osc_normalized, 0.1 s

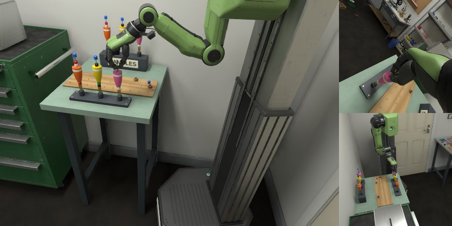R 430 -158 169, 9 -12 -99, 98 18 7, 7, tips 15 36 124, 24 58 125, 6 57 126, -10 41 61. Base. Camera 360 676 548, -14 -80 -59, -99 13 7

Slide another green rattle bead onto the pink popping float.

[0.000, 0.000, -0.016, 0.000, 0.000, 0.000, 0.91, 0.001, -0.019, 0.009, 0.002, 0.010, 0.004, 0.001, 0.012, 0.007, 0.000, 0.000, 0.000, 0.000, 0.000, 0.000]
